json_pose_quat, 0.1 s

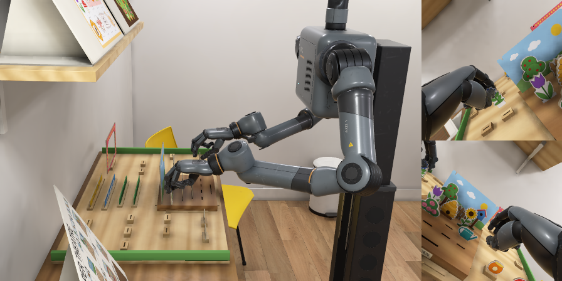R 440 -144 105, 48 3 -87, 87 7 49, 14, tips 18 43 122, 26 74 125, 6 73 124, -12 33 67. L 524 158 107, 46 -3 -89, -88 6 -46, 0, tips 21 -57 114, 25 -68 125, 6 -65 128, -12 -33 68. Base. Camera 485 1488 704, -4 -95 -31, -100 4 3
{"right": {"position": [0.440, -0.144, 0.105], "rotation": [0.173, 0.659, 0.709, 0.181], "gripper": 0.014, "thumb": [0.018, 0.043, 0.122], "index": [0.026, 0.074, 0.125], "middle": [0.006, 0.073, 0.124], "ring": [-0.012, 0.033, 0.067]}, "left": {"position": [0.524, 0.158, 0.107], "rotation": [0.164, -0.664, 0.709, -0.174], "gripper": 0.000, "thumb": [0.021, -0.057, 0.114], "index": [0.025, -0.068, 0.125], "middle": [0.006, -0.065, 0.128], "ring": [-0.012, -0.033, 0.068]}, "base": [0.000, 0.000, 0.000]}

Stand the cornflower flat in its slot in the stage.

{"right": {"position": [0.429, -0.190, 0.107], "rotation": [0.164, 0.661, 0.711, 0.173], "index": [0.026, 0.073, 0.125], "ring": [-0.012, 0.033, 0.068]}, "left": {"position": [0.497, 0.132, 0.133], "rotation": [0.165, -0.664, 0.709, -0.173], "thumb": [0.024, -0.075, 0.100], "index": [0.024, -0.055, 0.121], "middle": [0.006, -0.056, 0.124]}, "base": [0.000, 0.000, 0.001]}
